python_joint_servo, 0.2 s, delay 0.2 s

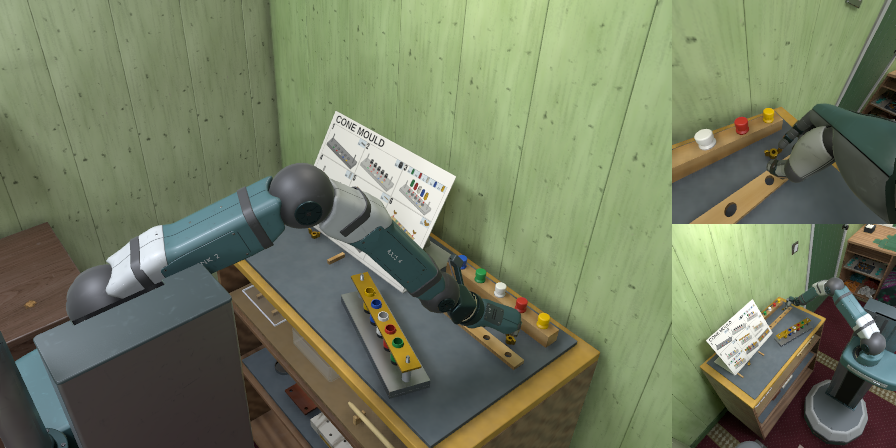R joints 112 60 83 -10 48, -174 -682 931, 30 -45 -84, -85 -53 -2, 12, tips 15 27 124, 15 66 125, 6 43 74. Torso joints 740. Base. Camera -741 149 1918, 64 -47 -60, -60 -80 -1
arm.servo_j([1.950, 1.052, 1.442, -0.175, 0.836])
arm.gripper.move(0.012)
arm.move_thumb(0.015, 0.027, 0.124)
arm.move_index(0.015, 0.066, 0.125)
arm.move_middle(0.006, 0.043, 0.074)
torso.move(0.740)
base.move(0.000, 0.000, 0.000)

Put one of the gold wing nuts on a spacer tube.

arm.servo_j([1.957, 1.159, 1.309, -0.190, 0.960])
arm.gripper.move(0.013)
arm.move_thumb(0.015, 0.027, 0.125)
arm.move_index(0.015, 0.067, 0.126)
